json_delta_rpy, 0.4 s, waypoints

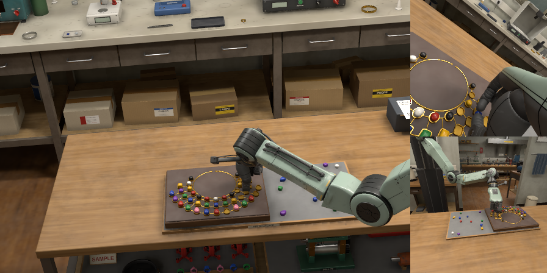R 693 304 66, 1 0 -100, 90 -45 1, 0, tips 23 42 129, 24 68 131, 8 52 77, -13 50 69. Camera -637 890 1216, 78 -28 -56, -38 -92 -7

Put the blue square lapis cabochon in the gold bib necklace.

{"arm": {"position": {"x": -18.0, "y": 25.6, "z": -13.5}, "rotation": {"roll": -0.2, "pitch": 0.5, "yaw": -2.0}, "thumb": {"thumb_x": 0.4, "thumb_y": 9.4, "thumb_z": -4.5}, "index": {"index_x": 1.5, "index_y": -9.8, "index_z": -5.8}, "middle": {"middle_x": 0.0, "middle_y": 0.8, "middle_z": -0.6}, "ring": {"ring_x": -0.6, "ring_y": 2.5, "ring_z": -1.6}}}
